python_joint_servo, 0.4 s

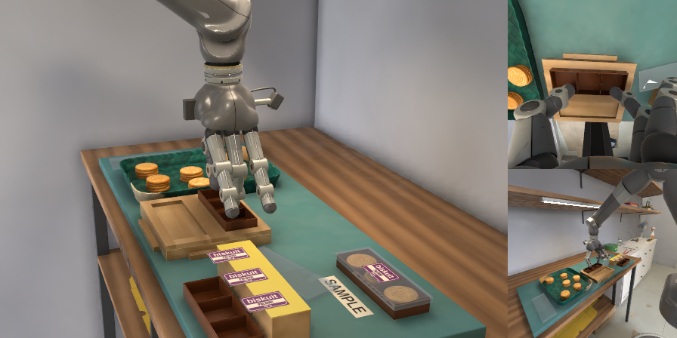R joints -23 24 -23 103 -6 65 71, 588 39 90, 0 0 -100, -5 -100 0, 64, tips 0 -44 176, 30 120 161, 0 43 178, -30 124 157. Torso joints 682. Base. Camera 225 -897 467, 38 86 -33, 91 -40 0
arm.servo_j([-0.397, 0.424, -0.401, 1.793, -0.111, 1.129, 1.230])
arm.gripper.move(0.064)
arm.move_thumb(0.000, -0.044, 0.176)
arm.move_index(0.030, 0.120, 0.161)
arm.move_middle(0.000, 0.043, 0.178)
arm.move_ring(-0.030, 0.124, 0.157)
torso.move(0.682)
base.move(0.000, 0.000, 0.000)

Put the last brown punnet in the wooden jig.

arm.servo_j([-0.308, 0.326, -0.450, 1.875, -0.160, 1.154, 1.107])
arm.move_index(0.030, 0.126, 0.156)
arm.move_middle(0.000, 0.043, 0.179)
